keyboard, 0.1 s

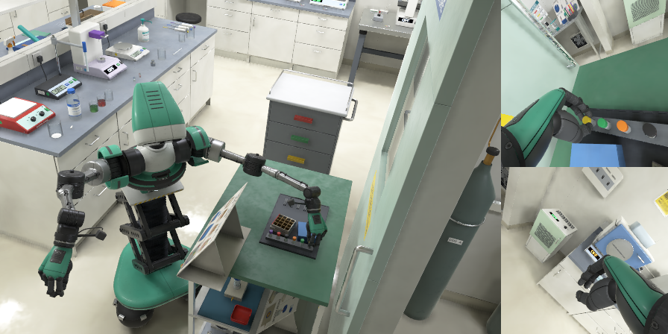R -478 1105 828, -10 99 -11, -11 -12 -99, 10, tips 15 33 124, 21 57 126, 4 59 126, -10 43 56, -22 41 51. L 381 1330 1318, -1 100 -1, -29 0 96, 8, tips 15 -35 124, 24 -57 126, 6 -59 125, -9 -40 61, -20 -39 55. Base. Camera 1386, 5 58 81, 100 -9 0

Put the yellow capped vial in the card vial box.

R> x1 L> r3 x8 little 0 0 -1
